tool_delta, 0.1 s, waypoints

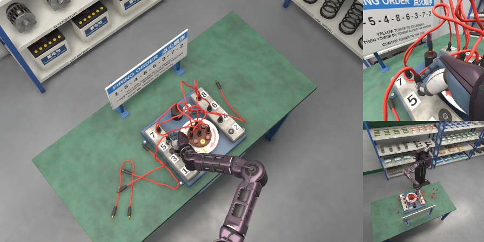R -36 1621 570, -66 72 22, 32 0 95, 2, tips 13 29 104, 13 49 104, 6 38 52, -9 36 47, -18 35 43. Base. Camera 1744, 1 93 38, 100 -1 0

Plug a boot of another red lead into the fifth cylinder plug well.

R500500500501499499498t504526488i505477488m500500500r500500500l501499501 B500501500
